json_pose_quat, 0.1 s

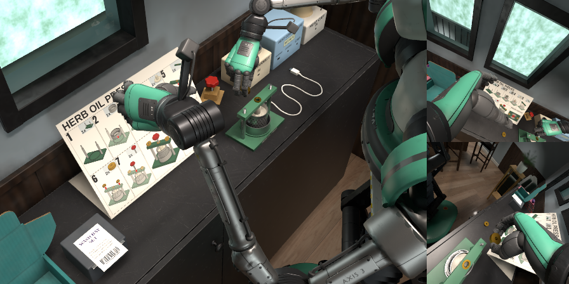R 378 -324 221, 0 1 -100, 25 97 1, 22, tips 16 29 124, 24 66 125, 7 67 125, -11 43 56, -22 41 51. L 494 65 545, 1 -84 -55, -100 -5 6, 96, tips 15 12 123, 21 -106 124, 4 -106 125, -13 -107 122, -28 -104 102. Base. Camera 275 698 1150, 12 -65 -75, -98 -19 0
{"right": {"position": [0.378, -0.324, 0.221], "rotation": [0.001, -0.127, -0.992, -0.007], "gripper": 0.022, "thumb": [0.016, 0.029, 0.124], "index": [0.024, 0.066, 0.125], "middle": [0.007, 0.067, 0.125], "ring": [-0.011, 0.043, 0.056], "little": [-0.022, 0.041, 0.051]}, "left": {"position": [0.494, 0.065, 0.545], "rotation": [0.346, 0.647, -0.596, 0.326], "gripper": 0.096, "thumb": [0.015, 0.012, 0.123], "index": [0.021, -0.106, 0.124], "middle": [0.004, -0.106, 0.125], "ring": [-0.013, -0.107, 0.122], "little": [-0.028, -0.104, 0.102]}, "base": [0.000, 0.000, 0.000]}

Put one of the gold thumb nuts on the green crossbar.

{"right": {"position": [0.377, -0.323, 0.210], "rotation": [0.001, -0.040, -0.999, -0.007], "gripper": 0.007, "thumb": [0.016, 0.042, 0.120], "index": [0.023, 0.059, 0.124], "middle": [0.006, 0.060, 0.123], "little": [-0.021, 0.041, 0.052]}, "left": {"position": [0.495, 0.065, 0.544]}}
